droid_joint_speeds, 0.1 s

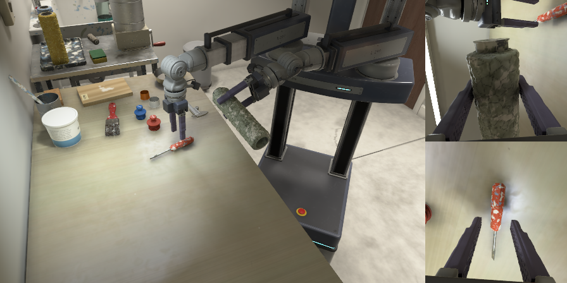R joints 26 63 63 0 -90 4, 524 -404 68, 1 0 -100, 50 87 0, 45. L joints -41 2 4 1 -24 97, 523 -238 210, 69 -60 -40, -39 16 -91, 61. Torso joints 567. Camera 1302 57 750, -72 -31 -63, -40 92 1

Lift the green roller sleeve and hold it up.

[0.00, -0.001, -0.001, 0.00, 0.00, 0.00, 0.44, 0.00, 0.003, 0.003, 0.00, -0.01, 0.00, 0.36, 0.097]
